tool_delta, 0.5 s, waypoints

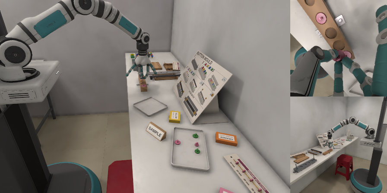R -14 476 1157, 0 100 0, 22 0 -98, 14, tips 0 -15 146, 97 -32 141, 9 12 147, -9 12 147, -101 -33 139. Base. Camera 1366, 0 48 88, 100 0 0

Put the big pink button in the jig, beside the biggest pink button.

R504496528500500500486t500504498i500500500m497497498r502497498l500500500 B500500500
